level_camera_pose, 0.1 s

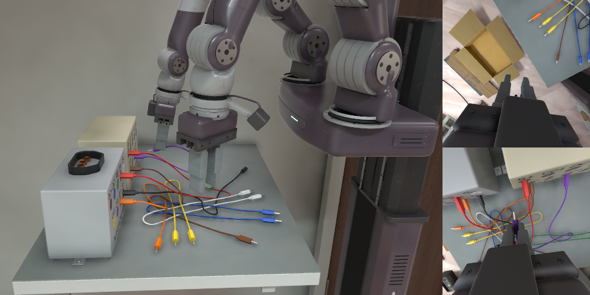R -150 369 1019, -15 99 0, -6 -1 100, 12. L -18 289 621, -4 100 3, 65 0 76, 25. Base. Camera 524, 1 34 94, 100 -4 0
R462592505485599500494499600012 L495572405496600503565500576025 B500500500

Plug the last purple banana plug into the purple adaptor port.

R464594492480598499492499600000
